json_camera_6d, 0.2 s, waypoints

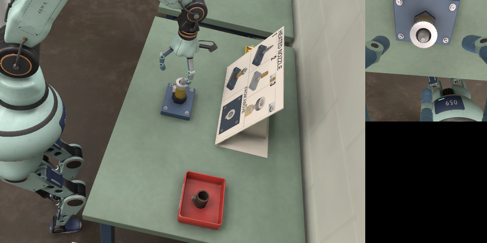R -8 -180 1218, -15 60 78, -56 60 -57, 100, tips 0 -58 147, 50 28 147, -49 30 146. Base. Camera 1018, 15 -61 -78
{"arm": {"position": [-0.008, -0.180, 1.218], "rotation": [0.816, 0.522, -0.247, -0.558, 0.602, -0.571], "gripper": 0.100, "thumb": [0.000, -0.058, 0.147], "index": [0.050, 0.028, 0.147], "middle": [-0.049, 0.030, 0.146]}, "base": [0.000, 0.000, 0.000]}

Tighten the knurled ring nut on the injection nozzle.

{"arm": {"position": [-0.107, -0.187, 1.173], "rotation": [0.810, 0.530, -0.251, -0.567, 0.594, -0.571], "gripper": 0.100, "thumb": [0.000, -0.058, 0.147], "index": [0.051, 0.028, 0.147], "middle": [-0.050, 0.029, 0.147]}, "base": [0.000, 0.000, 0.000]}
